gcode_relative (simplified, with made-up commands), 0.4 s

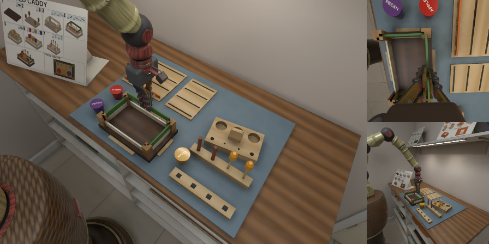R 526 195 98, 0 0 -100, 91 42 0, 5. Base. Camera 358 -326 695, 32 52 -79, 87 -49 3

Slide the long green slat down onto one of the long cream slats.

G91 G1 X0.4 Y-0.2 Z-14.4 A0.0 B0.0 C0.0 S0.0
